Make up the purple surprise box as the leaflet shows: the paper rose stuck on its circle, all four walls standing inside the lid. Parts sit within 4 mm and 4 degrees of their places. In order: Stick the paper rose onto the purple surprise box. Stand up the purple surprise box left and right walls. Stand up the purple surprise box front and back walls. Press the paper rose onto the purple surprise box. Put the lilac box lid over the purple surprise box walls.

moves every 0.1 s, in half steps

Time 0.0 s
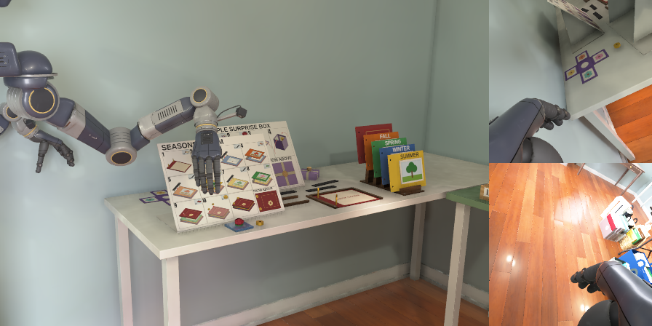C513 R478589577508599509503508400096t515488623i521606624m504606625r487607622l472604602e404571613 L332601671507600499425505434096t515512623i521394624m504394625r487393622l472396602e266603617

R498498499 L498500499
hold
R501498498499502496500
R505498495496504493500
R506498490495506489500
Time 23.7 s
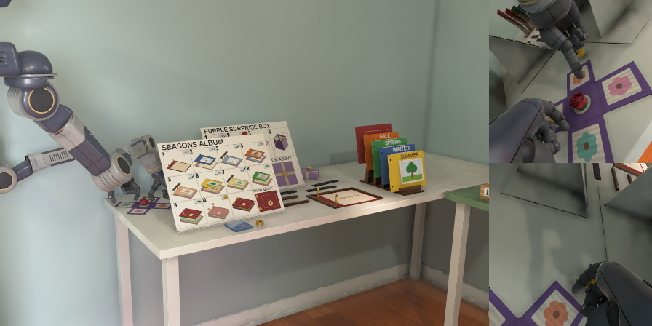C513 R423637687474596514596524516042t515507618i515586619m506543575r490540566l479539560e401587597 L385639696506599508402507481042t515492618i515414619m506456574r490460566l479461560e295604645

hold
R500500500 L498502499
R500504500 L498506500
R498504500 L500508500
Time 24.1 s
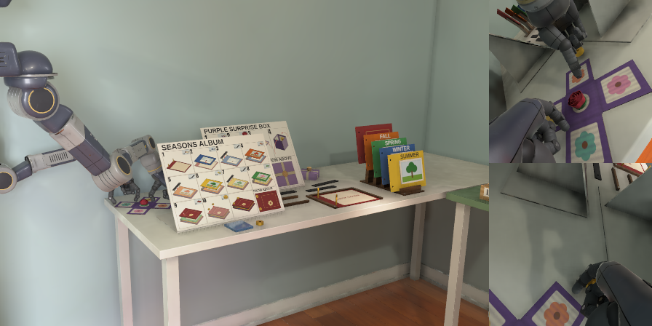C513 R423638687474596514596524516042t515507618i515586619m506543575r490540566l479539560e401587597 L385640696506599508402507481043t515493618i515414619m506456574r490460566l479461560e294604645

R498504499
R493504498 L503506497
R489502499 L510506498
R488500501 L510504498
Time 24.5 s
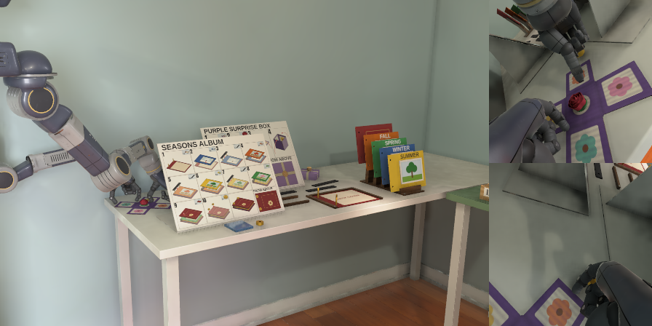C513 R421639687474596514596524516042t515507618i515586619m506543575r490540566l479539560e400588597 L386640696505599509402507481043t514493618i515414619m506456574r490460566l479461560e295604646

R490500501 L510504498
R492500500 L507504496
R494498500i500500501 L505504497
R494494500 L505502497499500504500
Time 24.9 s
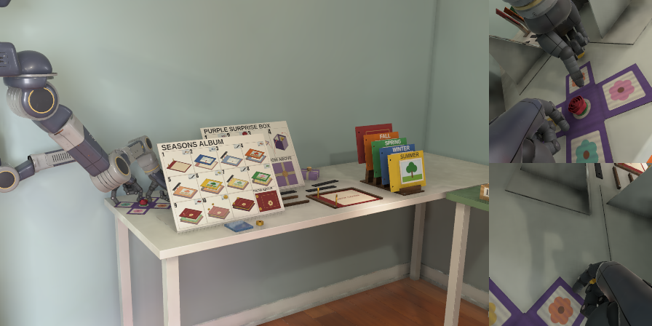C513 R420638688474596514596523516043t515507618i515589619m506543575r490540566l479539560e400588597 L388640696504600508402506481044t514494619i515414619m506456574r490460566l479461560e296604646

R496490499i500498501 L506498499496500509500t502498500
R498488500i500496500 L506496499497500513500
R498486499i500495500 L506492499498500515500t503497499
R495484497i500494500 L503486497499498511500t502497499
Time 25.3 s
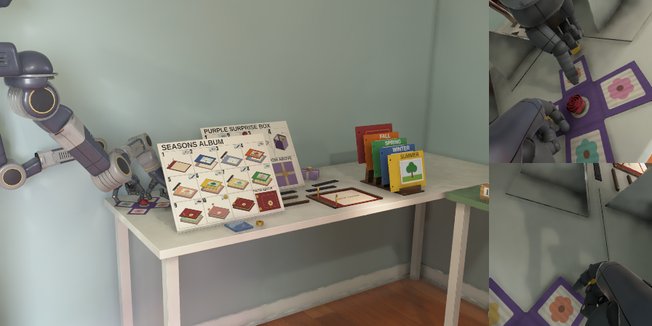C513 R420636688474596514596523516044t515507619i514590620m506543575r490540566l479539560e400588597 L388639696494600506402495480044t515494619i515414619m506456574r490460566l479461560e301602650

R493480498i501493500 L503478497499498504500
R489476497502496501500i501492500 L508474498494498501500
R488474495505492503500 L510474499490496501500t501497499
R486478495505492503500i502491499 L512476499488492501500
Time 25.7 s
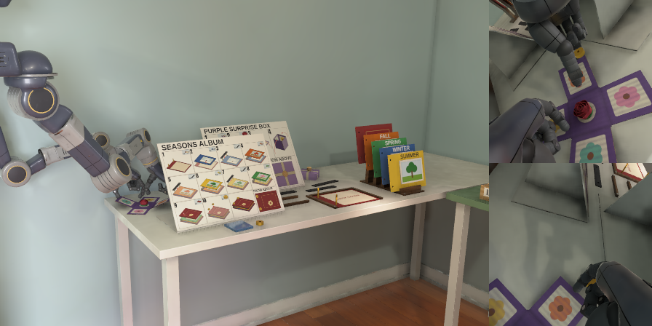C513 R419631687473595515595523520044t515507619i514589620m506543575r490540566l479539560e401588596 L389635696492600501403492478044t515494618i515414619m506456574r490460566l479461560e304600652

R482480494506492500500i502490499 L514476498485492500500
R476482494508492498500 L518476499483492498500t502496500
R472484495506490500500 L521476501481492499500
R468484496507488502500i501492500 L525478500483490496500
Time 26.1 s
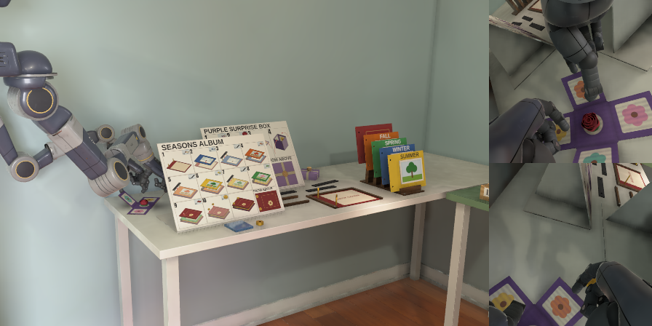C513 R415625687474595520594520527042t515507619i516586619m506543575r490540566l479539560e400590593 L393629696492599488404489474043t515493619i515414619m506456574r490460566l479461560e309597656

R466486496507488504500i500492500 L531480498486490493500t502496499
R466492494506488509500 L532482498492488485500
R467496494503488512500 L530486496498486476500
R474502494501488512500i499498501e504502493 L524496496501488473500t502496499
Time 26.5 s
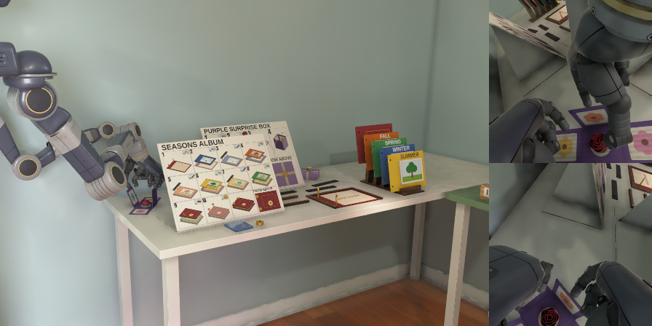C513 R408623686468592521591523535039t515508619i516579618m506543575r490540566l479539560e398592590 L399625696503598483406497467041t516491618i515414619m506456574r490460566l479461560e311596656

R483500498502490510500i500502501 L516498498502490475500
R485498498502492508500i500505501 L512494499502490477500
R483498498502492508500i500506500 L512494499505490478500t500501500
R481502499502492510500 L512498499504490476500t499503501
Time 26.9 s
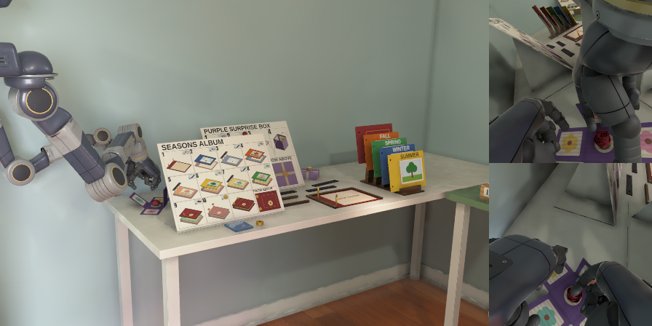C513 R404623686461590520586528542041t515508619i515584620m506543575r490540566l479539560e399593589 L404625696521597485409514460039t517489617i515414619m506456574r490460566l479461560e307600652

R481506497502490510500 L514498498504488474500
R483506498502492508500 L512502499503490479500t499502501
R487504499501494506500 L508502498502492485500
L502500500502496491500
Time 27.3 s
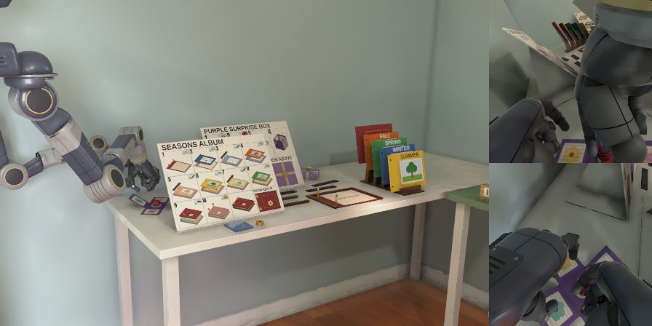C513 R400624686454587519582533548042t515508618i515586619m506543575r490540566l479539560e398594588 L407625696537592490416529454042t515493619i515414619m506456574r490460566l479461560e303602648

hold
hold
hold
R521480495493506496500t500496505i500503506 L483498498505502505500t500504504i500497506
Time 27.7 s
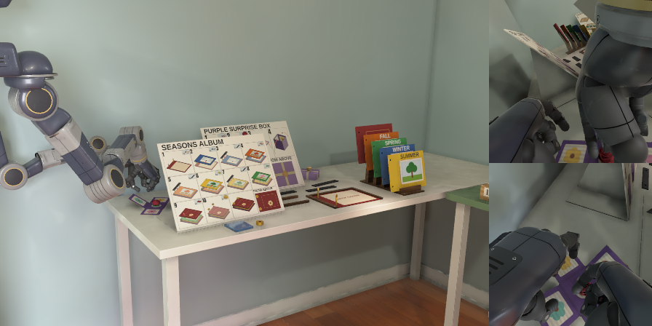C513 R401624686454587518582533547042t515507619i515586620m506543575r490540566l479539560e398594588 L407625696538592490416530454043t515493619i515414619m506456574r490460566l479461560e303602647

R543462491483510490500t500494506 L470496497509506510500t500505505
R545468497481512490500t498496504i500505504 L470496497509508510500i500496504
R540482502483510492500t500498501 L475498498506506507500t502502502i500497501
R538488503485510491500 L479500497506504507500t502501501
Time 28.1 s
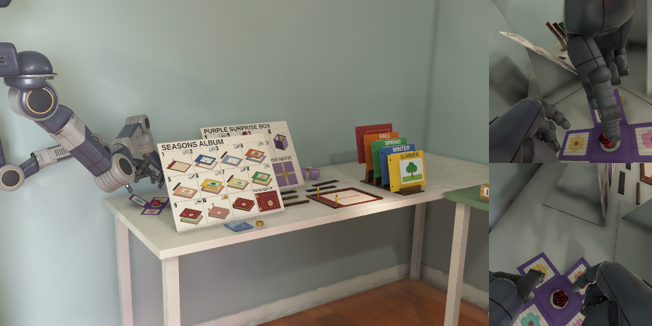C513 R411618685462592510588533535051t515502624i515592625m506543575r490540566l479539560e403587594 L400625696531595494412527460051t516498624i515408625m506456574r490460566l479461560e300603647

R540488504485510489500 L479502497506504507500
R549494506478512487500 L470504495509506510500t498501500
R558500508474516486500 L462506495511510512500
R551512507476516488500 L462510495511510512500
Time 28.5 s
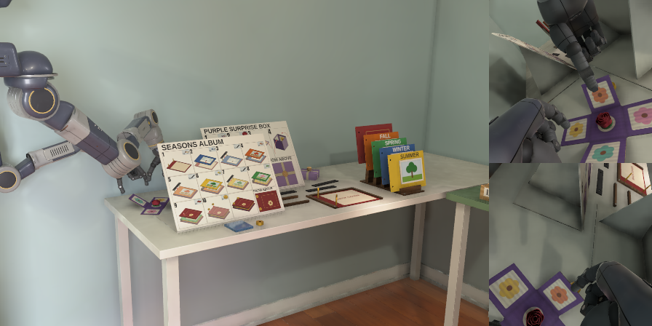C513 R423618687471596498593529520051t515501624i515592625m506543575r490540566l479539560e406579604 L393626696524597500409523467052t515499624i515408625m506456574r490460566l479461560e297604645

R538522505482512488500 L464516495512508514500
R519528503489508490500 L469518493509508512500
R504528501495504495500 L476520494508508508500
R487522499498502499500 L486522495505504505500
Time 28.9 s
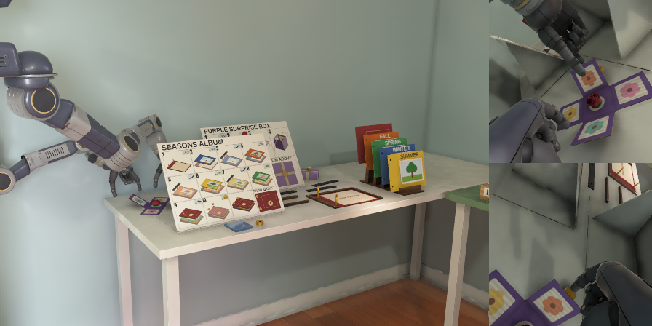C513 R427624687475596491596526513051t515501624i515592625m506543575r490540566l479539560e405575609 L387630695517598506405518473052t515499624i515408625m506456574r490460566l479461560e294605643

R479514497500500500500 L495520497
R474506496506496500500 L500512498
R474500494515494500500e505522470
R473498492519494503500
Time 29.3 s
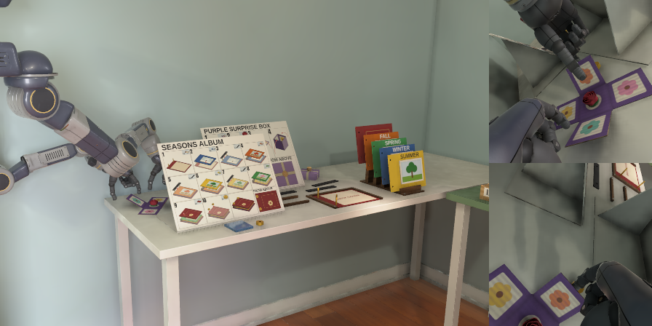C513 R422626687475597496595525517051t515501624i515592625m506543575r490540566l479539560e404578606 L387633695516598506405517473052t515499624i515408625m506456574r490460566l479461560e293605642

R473500490519492503500
R473500490521490503500
R473500490524490504500
R473502490524490504500
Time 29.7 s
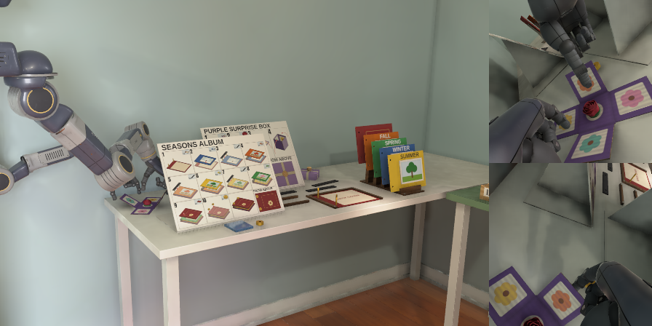C513 R416626686472595512593524529051t515501624i515592625m506543575r490540566l479539560e403586595 L387633695516598506405517473052t515499624i515408625m506456574r490460566l479461560e293605642

R477502491521490503500
R486500495
R495498497502500501500
hold
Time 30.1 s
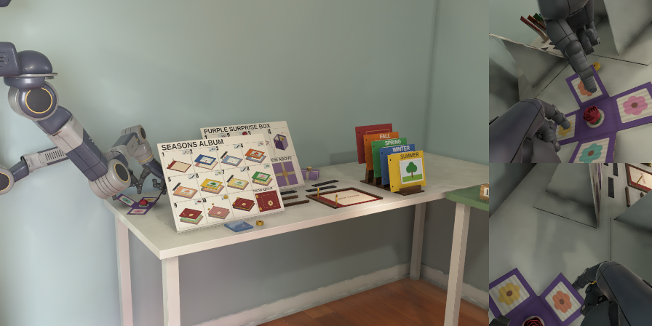C513 R413626685470594518591523533051t515501624i515592625m506543575r490540566l479539560e401591590 L387633695516598506405517473052t515499624i515408625m506456574r490460566l479461560e293605642

hold
R497500497502502500500 L506498499500502500500
R495500495502504500500 L512496499500506500500
R491500496500502502500 L515490500498502499500
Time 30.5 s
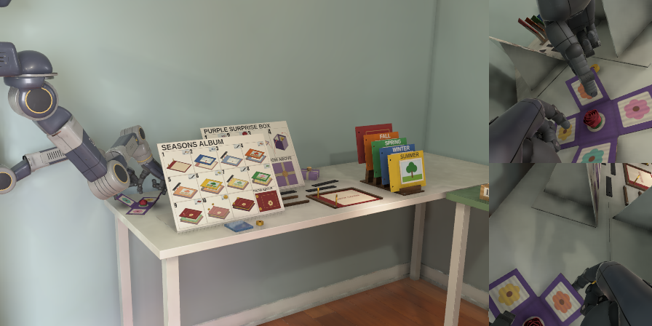C513 R413626685470594519592523532051t515501624i515592625m506543575r490540566l479539560e401591589 L389632695516599505405517475052t515499624i515408625m506456574r490460566l479461560e294604643

R487496497501498504500 L513482501493496496500
R483494498503494503500 L515478502492494492500
R481494497505494503500 L519478501491492490500
R480494495505494503500 L525478502489490488500
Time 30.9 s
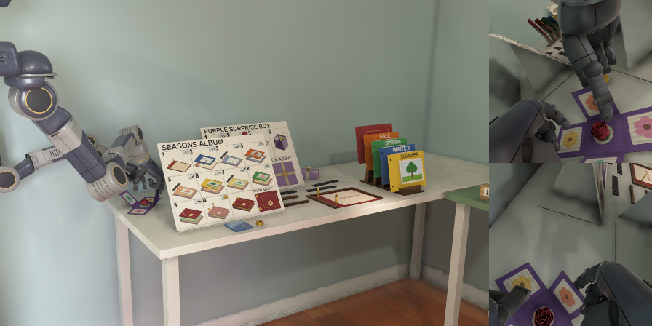C513 R409625685467592520590524536051t515501624i515592625m506543575r490540566l479539560e400592588 L393628696522598500407521469052t515499624i515408625m506456574r490460566l479461560e297604645

R481494497505492505500 L529478501488490486500
R479496497505490505500 L530484503488488486500
R478498495506490507500 L530488503488488486500
R478500495504488507500 L530494503488488486500
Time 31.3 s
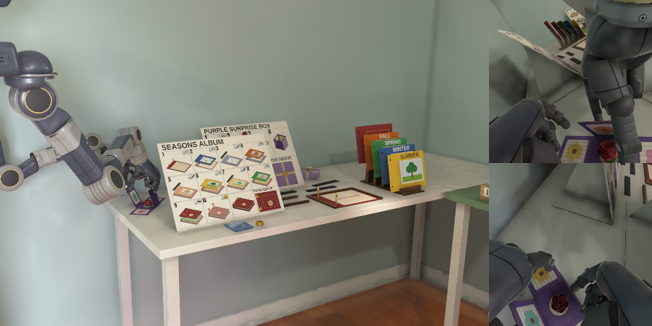C513 R404625684462590521586527544051t515501624i515593625m506543575r490540566l479539560e398594586 L401625696532594493413527459052t515499624i515408625m506456574r490460566l479461560e300603646

R479502497504490507500 L529500501490488486500
R477506500503494505500 L529506499494492491500
R479508499 L527508499497494495500
R485504500500498500500 L516506500
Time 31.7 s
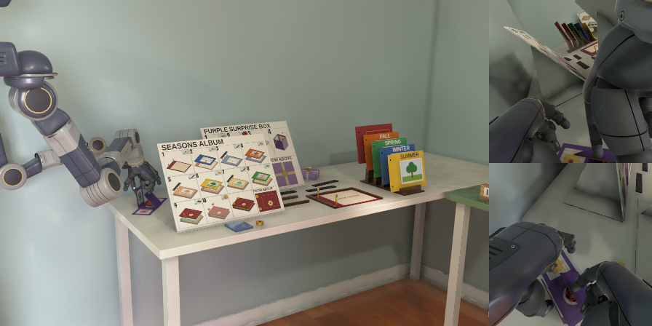C513 R400626684458588521583528548052t515501624i515593625m506543575r490540566l479539560e397595584 L407626696538592490417529452052t515499624i515408625m506456574r490460566l479461560e302602647

L504502499t500499500
Ri500499500
R498502499
hold
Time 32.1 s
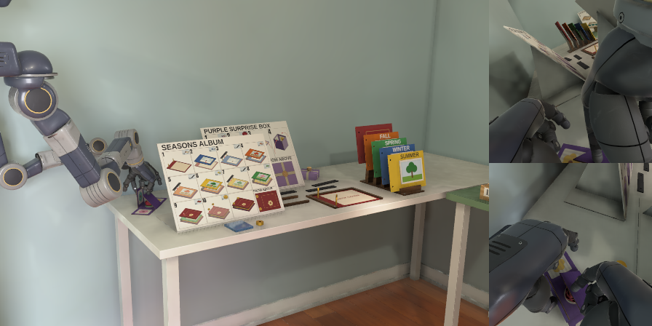C513 R400626684458588521583528548051t515501624i515593625m506543575r490540566l479539560e396595584 L408626696538592491417530452052t515499624i515408625m506456574r490460566l479461560e302602647

hold
R501494498 L485502500502502501500
R507492496498500499500 L471506499505504503500
R515490496491500498500 L460510498508506508500
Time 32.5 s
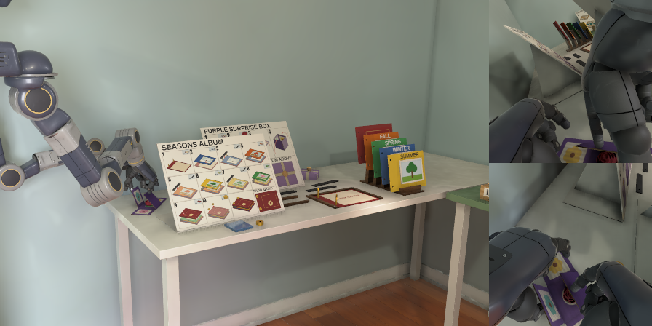C513 R401625684459589519583529547051t515501624i515592625m506543575r490540566l479539560e397595585 L403627697536593492416529455052t515499624i515408625m506456574r490460566l479461560e300603646

R522490498485502500500 L456512497514510513500
R529490501484502500500 L453510495519514516500
R533494502483500498500 L453508493521516519500
R535498501483500498500 L457506494521516519500
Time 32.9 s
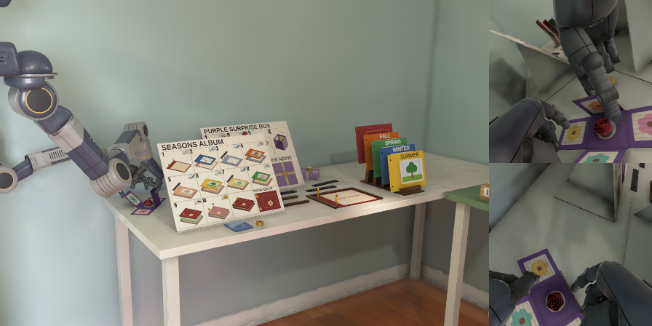C513 R408624683459591508584534543051t515501624i515592625m506543575r490540566l479539560e402590590 L393630696524597503408524468052t515498624i515408625m506456574r490460566l479461560e296604644

R533500500483502498500 L461502493521514517500
R525500500487502499500 L474500494513510511500
R514498498491500498500 L487500497505504505500
R506498499
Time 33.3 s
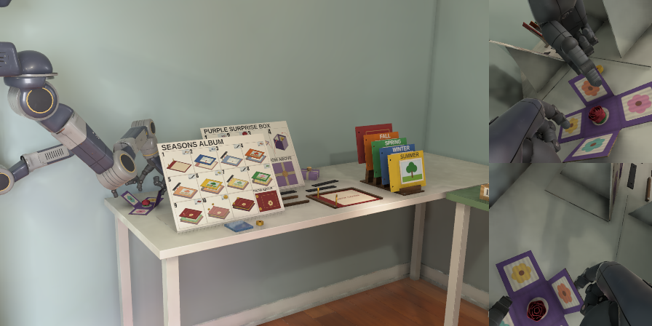C513 R413624683460592501584537539051t515501624i515592625m506543575r490540566l479539560e405585595 L388630696518598510405520475052t515498624i515408625m506456574r490460566l479461560e293605642

hold
hold
R491502498500500502500 L514494497501506496500
R485506498500498502500e502500500 L528490495500510494500
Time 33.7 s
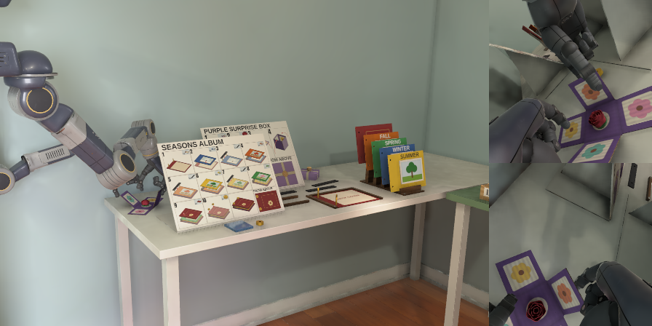C513 R412624683460591500584537539051t515501624i515592625m506543575r490540566l479539560e405585596 L389630696519598510405521477052t515498624i515408625m506456574r490460566l479461560e294605643

R484506500500496502500 L527486499498504492500
R487502499501496504500 L521482501494496491500
R485502500499496504500 L521480501489488490500
R484504500499496504500 L523478502486484487500
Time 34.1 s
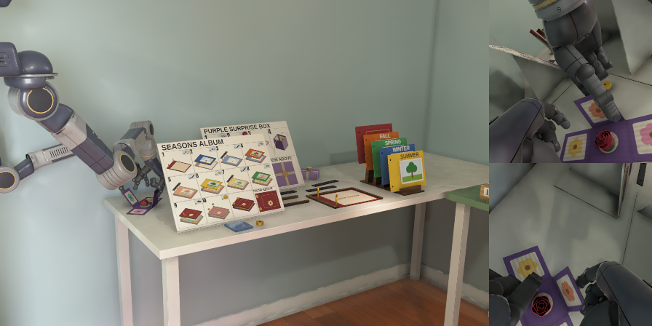C513 R409626684457590498582540542051t515501624i515592625m506543575r490540566l479539560e405585595 L396626696526596505408526472052t515499624i515408625m506456574r490460566l479461560e296604645

R485506500501494506500 L526480504486482485500
R487506499501494506500 L528484505484480486500
R489504499501496504500 L528490503484482487500
R492504500501496504500 L527494501489486488500
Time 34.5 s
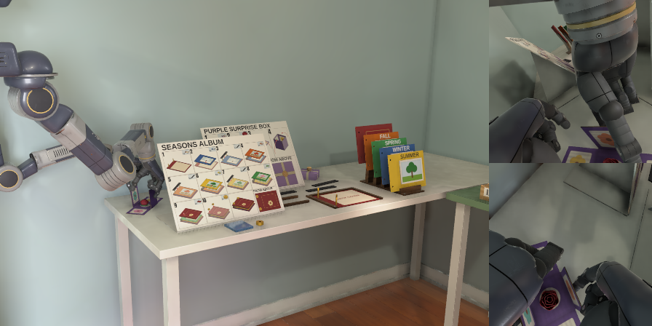C513 R406627684454589497579542545051t515501624i515592625m506543575r490540566l479539560e404586595 L402623696534594499415531458052t515499624i515408625m506456574r490460566l479461560e299603646

R494504500 L529498499494492493500
R494502500 L528502495
L525506494
R495498497 L521506495
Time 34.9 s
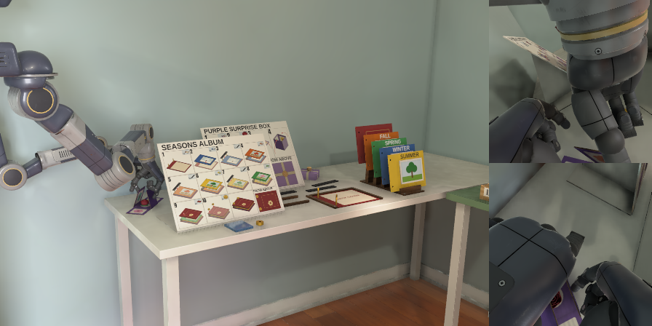C513 R405628684453588497578543546051t515501624i515592625m506543575r490540566l479539560e403586595 L409624696537593497417532454052t515499624i515408625m506456574r490460566l479461560e303602647

L517508496
L514508497
hold
L500500500
